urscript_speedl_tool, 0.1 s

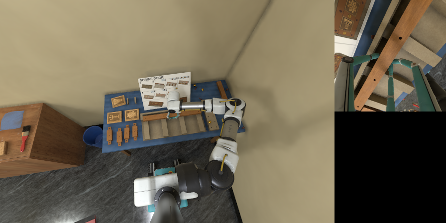R 40 1094 472, 0 100 -3, 16 -3 -99, 27, tips 0 -44 199, 4 6 201, -6 6 200. Base. Camera 1155, 0 90 43, 100 0 0

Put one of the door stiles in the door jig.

speedl(in_tool([0.000, 0.000, 0.000, 0.00, 0.00, 0.00]), a=5)
rq_move(212)
set_thumb([0.000, 0.000, 0.000])
set_index([0.010, 0.005, -0.005])
set_middle([-0.011, 0.004, -0.004])
set_base([0.000, 0.000, 0.00])
